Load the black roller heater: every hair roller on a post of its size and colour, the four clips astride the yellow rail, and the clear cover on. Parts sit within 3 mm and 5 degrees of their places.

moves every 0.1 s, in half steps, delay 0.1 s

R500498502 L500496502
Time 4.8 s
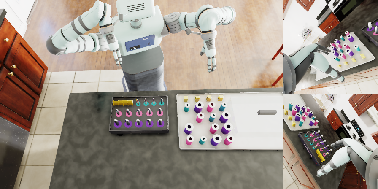C561 R453687404500600500526500403081t513490603i518589604m503590605e380676417 L555697393500600500474500597081t513510603i518411604m503410605e590693463

R497492504 L499492504
R497480506e496482509 L497480506e497480508
R497468508498500500500e493466517 L497466508498500500500e495460515
R496456509e492454519 L496454509e493448517
R498450510e494450519 L497450508e490446512
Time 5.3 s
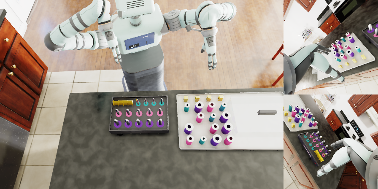C561 R453682404500600499526499403081t513490603i518589604m503590605e379672420 L555692394500600500474500597081t513510603i518411604m503410605e590688465

R499446504e499448518 L497444504e488446510
R500452498e497452516 L500450500e488450508
R500458498e497456514 L500458498e492454509
R500460500e496458511 L500460500e493458507
R498458502e496458511 L500458502e493458507
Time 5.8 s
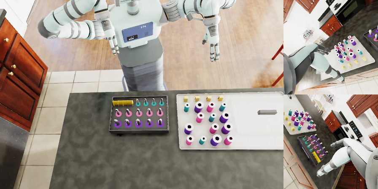C561 R453669405500600500526500403081t513490603i518589604m503590605e378657425 L555678394500600500474500597081t513510603i518411604m503410605e587673469

R498458502498500500500e498458510 L497458504498500500500e493456507
R500458502e498458510 L498460502e493458507
R500460500e498458510 L500460500e491458504
R500462500e499460508 L500462500e493460503
R500462500e499460508 L500462500e493460503
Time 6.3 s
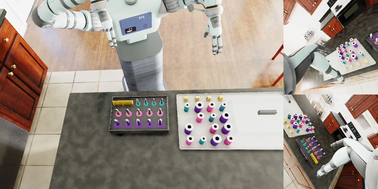C561 R453658405500600499526499403081t513490603i518589604m503590605e378645429 L555667394500600499474501597081t513510603i518411604m503410605e585661471

R500460500e501460508 L500460500500500500500e491458502
R498460500e501460508 L500462500e491460502
R498464500502500500500e499462506 L498464500e494462501
R500470500e499462504 L498470500500500500500e496464501
R500482500e498472502 L500482500e498474502
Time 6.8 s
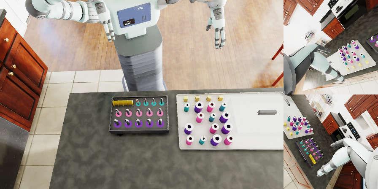C561 R453648404500600500526500403081t513490603i518589604m503590605e378633432 L555657393500600499474501597081t513510603i518411604m503410605e583649473

R500492500e498490500
R500498500e500500498
hold
L500494502500500500500
hold
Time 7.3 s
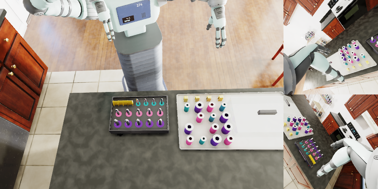C561 R453647403500600500526500403081t513490603i518589604m503590605e377630432 L555656393500600500474500597081t513510603i518411604m503410605e583646473

B501501498
B505504489
B513511473
B521517456
B527521445
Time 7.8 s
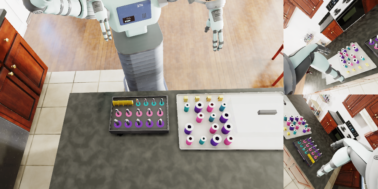C561 R450646403500600500520500402081t513490603i518589604m503590605e377630433 L551655386500600499480501598081t513510603i518411604m503410605e584646466

B530523440
B528522442
B524519450
B518514463
B509507481
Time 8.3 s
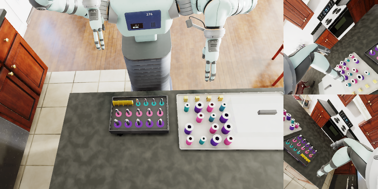C561 R446647393499600501499501400081t513490603i518589604m503590605e379630441 L542657356499600500501500600081t513510603i518411604m503410605e588646430

hold
hold
hold
hold
hold
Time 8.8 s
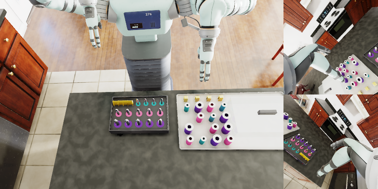C561 R443646396500600500498500400081t513490603i518589604m503590605e379630443 L538655356500600500503500600081t513510603i518411604m503410605e588646424

hold
hold
hold
R497496508 L497494508
E510507
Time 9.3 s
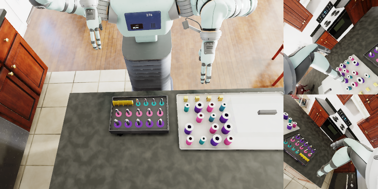C561 R444647394500600500498500400081t513490603i518589604m503590605e379630443 L539656355500600500502500600081t513510603i518411604m503410605e588646424

E531523
E553540
E560546
E546535
L500496504
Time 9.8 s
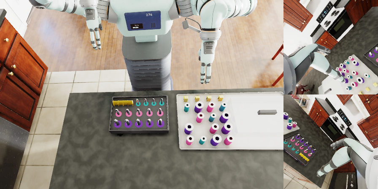C561 R444647394500600500498500400081t513490603i518589604m503590605e379630443 L539656355500600500502500600081t513510603i518411604m503410605e588646424

hold
hold
hold
hold
hold
R483498507500506500500 L499528506500506500500t500499500i500501500m500502500
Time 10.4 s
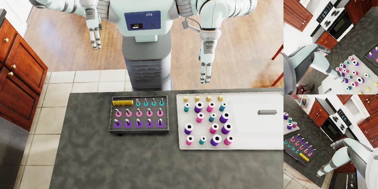C561 R444647394500600500498500400081t513490603i518589604m503590605e379630443 L539656355500600500502500600081t513510603i518411604m503410605e588646424

R465498513500512500500 L496560510500512500500t500493501i500507501m500507500
R451496516500516500500 L496578512500516500500t500488501i500512501m500512500
R440496518500520500500 L496592512500518500500t500485501i500514501m500512500
R434498519500522500500 L496596512500518500500t500488500i500512500m500512500
R432498519500522500500 L496596512500518500500t500489500i500511500m500512500
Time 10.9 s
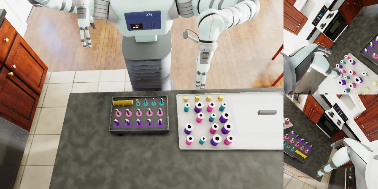C561 R433647397500600500486500401081t513490603i518589604m503590605e373632449 L538674357500600500514500599064t513499605i518423606m504422605e595654426

R432496517500524502500 L494598509500518500500t500496500i500501500m500502500
R434496517502524502500 L494598509502518500500t501484498i500508499m500505499
R434498519502522500500 L496596512502520500500t500496500i500504500m500504500
R434498519500522500500 L496596512500520502500m500505500
R434496519500522502500 L496596512500518502500t500494499i500505499
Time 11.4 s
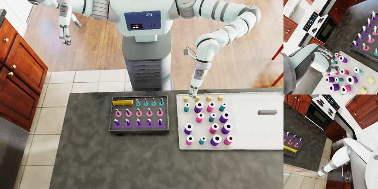C561 R414647402501600501464501407081t513490603i518589604m503590605e366636459 L537702359500600500532500595037t513483604i518435605m504432605e601668428

R436496520500522502500 L496598512500518500500t500502500i500500499
R438498518500522502500 L496598510500518500500i500499500
R443498515500520502500 L496594510500518500500
R455496513500516500500 L496576510500516500500
R470496509500512500500 L497556508500510500500
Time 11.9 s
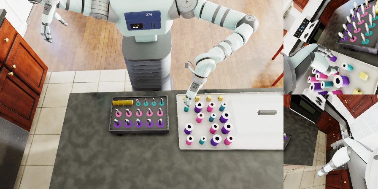C561 R397647406500600500446500416081t513490603i518589604m503590605e360641467 L536730361500600500548500588038t513485604i518436605m504435605e604681429

R485498506 L499528504500504500500
L502506502500502500500
hold
hold
hold
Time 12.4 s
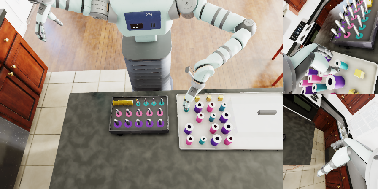C561 R393647407500600500442500419081t513490603i518589604m503590605e359643469 L535738362500600500553500585038t513486604i518435605m504435605e604686429

hold
R499494504 L500494502
R499494506
L501494504
R501496504
hold
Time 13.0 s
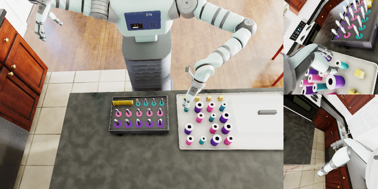C561 R392647407500600500442500419081t513490603i518589604m503590605e359643469 L535737362500600500553500585038t513486604i518435605m504435605e604685429

hold
L500512500
L500528500498500500500
L500534502
L500532502t500497500i500503500m500503500
L500522502t500492500i500508500m500508500
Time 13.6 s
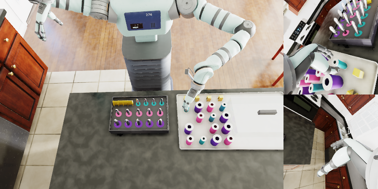C561 R393646407500600500442500419081t513490603i518589604m503590605e360643469 L535743362500600500553500585038t513486604i518435605m504435605e604688429

L500510502t500488500i500512500m500512500
L500502502t500496500i500504500m500503500
Lt500495499i500503499m500501499
Lt501492498i500505498m500501499
Lt501489497i500507498m500503499
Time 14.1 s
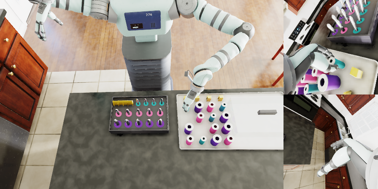C561 R393646408500600500442500419081t513490603i518589604m503590605e360643469 L535746362500600500553500585023t513478604i518443605m504443605e603690429

L500492502
L500462502i499508498m500503499
L500430502t501490498
L499408504m500504499
L495400503
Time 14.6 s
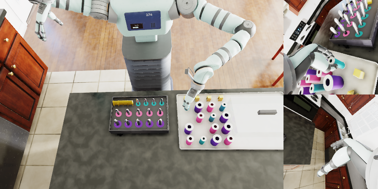C561 R393646407500600500442500419081t513490603i518589604m503590605e360643469 L535739362500600500553500585020t513476604i518444605m503444604e604686429

L481410507t501488497i500508498
L462430512
L435452516
L414472520
L401488524
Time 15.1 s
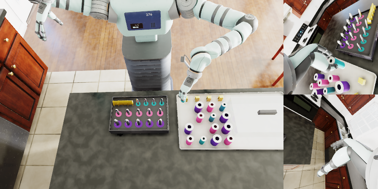C561 R393646408500600500442500419081t513490603i518589604m503590605e360643469 L526718364500600500552500585019t513476604i518444605m503444605e600677425

L400498526
L419508523
L447514516e461504469
L476512510
L495502505
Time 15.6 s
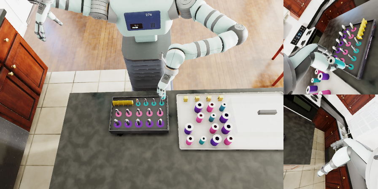C561 R392647407500600500442500419081t513490603i518589604m503590605e360643469 L503719370501600500552500585019t513476604i518444605m503444605e587677412

hold
hold
hold
hold
L502508500
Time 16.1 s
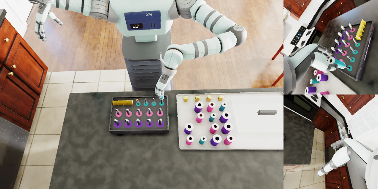C561 R392646407500600500442500419081t513490603i518589604m503590605e360643469 L502720370500600500553500585019t513476604i518444605m503444605e586677412

L502520500
L502534500
L502544502
L502548502
L502548502
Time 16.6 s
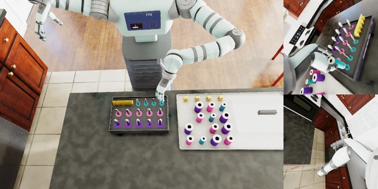C561 R392646407500600500442500419081t513490603i518589604m503590605e360643469 L502729370500600500553500585019t513476604i518444605m503444605e586682411

L502540502
L502528502t501491497i499506498m500503499
L502512502t500497500i500502500m500501500
L502502502t500501500i500499500m500499500
Lt500501500i500499500
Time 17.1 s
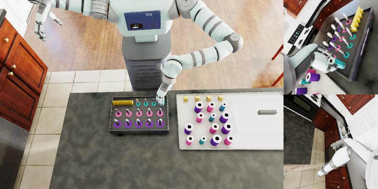C561 R392646407500600500442500419081t513490603i518589604m503590605e360643469 L502737370500600500553500585021t513477604i518444605m503444605e586688412

Lt500501500i500498500m500498500
Lt500502500i500498500m500497500
Lt500504500i500496500m500496500
Li500497500
hold
Lt500502500
hold
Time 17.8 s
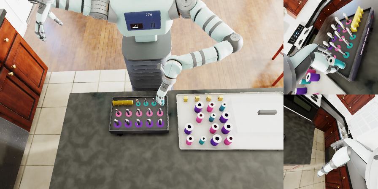C561 R392646407500600500442500419081t513490603i518589604m503590605e360643469 L502738370500600500553500585031t512482604i518439605m503439605e586688412

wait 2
L502472502
L506446501t500501500i500498500m500498500
L530450493500502500500
L558466483500504500500
L582480473500508500500
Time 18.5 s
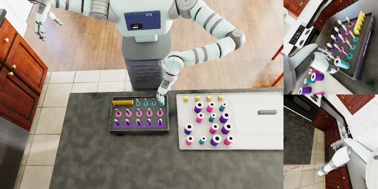C561 R392647407500600500442500419081t513490603i518589604m503590605e360643469 L505730369500600500553500585033t512483604i518438605m503438605e588683413

L597492467500512500500
L603496466500512500500
L603498466500512500500
L601498466500512500500
L601498466500512500500
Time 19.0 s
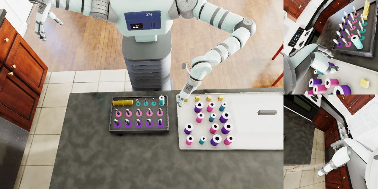C561 R393646407500600500442500419081t513490603i518589604m503590605e360643469 L531727359500600500561500579034t512484604i518437605m503437605e601681426

L601500466500512498500
L599506468500512498500
L590518470498512500500
L577530474498510500500
L553538484500506498500
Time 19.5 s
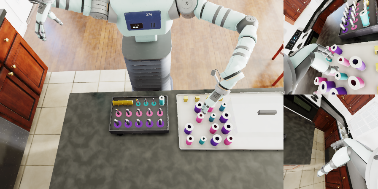C561 R393646408500600500442500419081t513490603i518589604m503590605e359643469 L558730349499600500570500571034t512484604i518437605m503437605e605684431

L528540492500504498500
L511522498
hold
hold
hold
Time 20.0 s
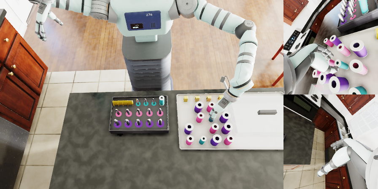C561 R393646407500600500442500419081t513490603i518589604m503590605e360643469 L566738346500600501572500569034t512484604i518437605m503437605e605688430

L500498502
L498506502
L496520499498502500500
L498528500
L500532502
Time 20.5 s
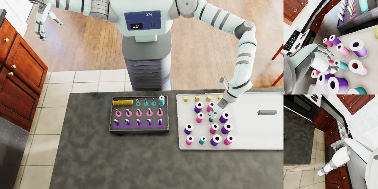C561 R393646408500600500442500419081t513490603i518589604m503590605e360643469 L566740346500600500573500568034t512484604i518437605m503437605e604690430

L500528502t501494500i500505500m500505500
L500516502t501489500i500511500m500511500
Lt501497500i499502500m501500500
Lt500493499i499504499m500501500
L500498502t501489497i499506498m500501499
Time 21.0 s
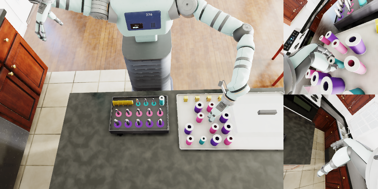C561 R393646407500600500442500419081t513490603i518589604m503590605e360643469 L566747346500600500573500568022t513478605i518443606m503443605e604693430

hold
Lt501490497i500508498m500504499
L499480504
L499448504i500509498
L498422502
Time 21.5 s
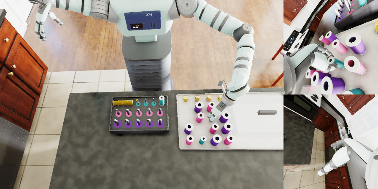C561 R393646407500600500442500419081t513490603i518589604m503590605e360643469 L566745346500600500573500568019t513475604i518443605m503443605e604693430

L498406502t501490497e502452498
L489406506t501489497
L474418510
L455438515
L434458521
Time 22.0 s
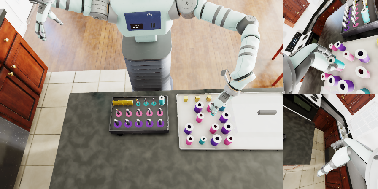C561 R393646408500600500442500419081t513490603i518589604m503590605e360643469 L563723347500600499573500568019t513475604i518444605m503443605e605681430

L416476529
L406490531
L401496532
L399498534
L399498534
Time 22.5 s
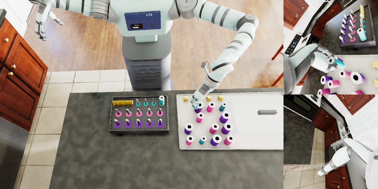C561 R393646408500600500442500419081t513490603i518589604m503590605e360643469 L540717354501600499573500568019t513475604i518444605m503443605e602678427

L401496532
L401496532
L401498534
L401498534
L401498532
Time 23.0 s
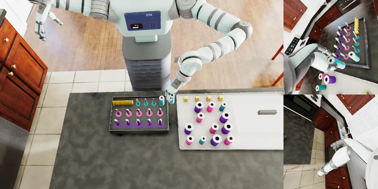C561 R393646407500600500442500419081t513490603i518589604m503590605e360643469 L512717363500600500573500568019t513475604i518444605m503443605e592677416

L416504529
L440514522
L465514514
L489504506
hold
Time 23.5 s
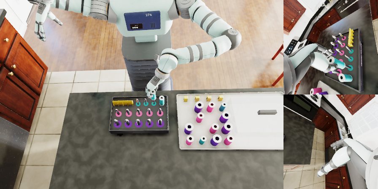C561 R392647407500600500442500419081t513490603i518589604m503590605e360643469 L491720370500600500573500568019t513475604i518444605m503443605e580678407

L504498503
hold
L501502504
L503512505500498500500
L503526505
